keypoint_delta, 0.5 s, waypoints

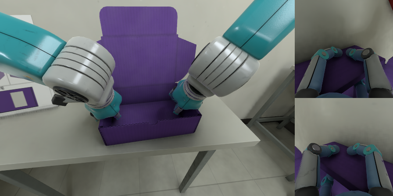R 109 245 291, -1 81 58, -51 49 -70, 20, tips 0 -21 120, 17 0 119, 0 13 117, -8 0 119. L -118 249 256, -14 84 52, -76 -43 49, 13, tips 0 15 123, 13 0 123, 0 -11 123, -10 0 122. Base. Head -6 38. Camera 277, 0 61 79, 100 0 0

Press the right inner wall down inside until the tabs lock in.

R499508500504498500508495508t500503500i496500499m500500501r511500496 L500506500507503495487492508t500490495i485500492m500515491r514500492
